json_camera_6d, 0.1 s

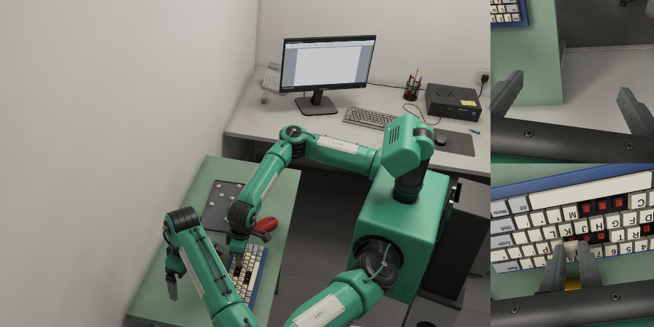R -20 327 1669, -3 81 59, -22 57 -79, 15. L -160 313 1326, -4 80 59, -43 52 -74, 110. Base. Camera 1317, 4 -80 -59
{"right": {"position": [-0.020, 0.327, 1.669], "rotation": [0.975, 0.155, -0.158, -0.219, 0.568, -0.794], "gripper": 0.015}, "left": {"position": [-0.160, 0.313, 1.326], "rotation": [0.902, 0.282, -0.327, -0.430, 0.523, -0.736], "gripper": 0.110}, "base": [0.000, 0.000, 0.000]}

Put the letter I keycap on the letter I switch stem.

{"right": {"position": [-0.020, 0.328, 1.670], "rotation": [0.975, 0.156, -0.157, -0.219, 0.568, -0.793], "gripper": 0.000}, "left": {"position": [-0.160, 0.313, 1.326], "rotation": [0.902, 0.282, -0.327, -0.430, 0.523, -0.736], "gripper": 0.110}, "base": [0.000, 0.000, 0.000]}
